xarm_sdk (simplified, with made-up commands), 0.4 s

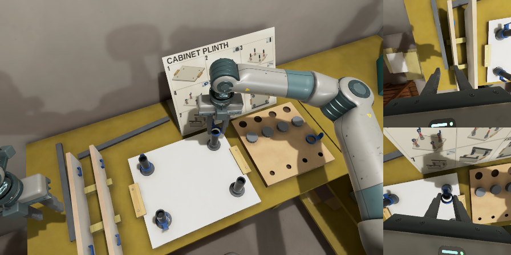R 618 -120 127, 0 0 -100, -32 -95 0, 37. L 532 423 168, 0 0 -100, 0 -100 0, 44. Base. Camera 245 114 817, 50 -19 -84, -37 -93 -1
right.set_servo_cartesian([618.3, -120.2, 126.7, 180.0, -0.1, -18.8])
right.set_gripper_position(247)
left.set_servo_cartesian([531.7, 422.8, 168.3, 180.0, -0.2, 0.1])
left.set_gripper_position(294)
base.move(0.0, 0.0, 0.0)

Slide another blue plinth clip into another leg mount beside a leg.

right.set_servo_cartesian([619.6, -120.3, 115.7, 180.0, -0.1, -18.8])
right.set_gripper_position(181)
left.set_servo_cartesian([531.8, 422.9, 168.2, 180.0, -0.2, 0.1])
base.move(0.1, 0.0, 0.0)
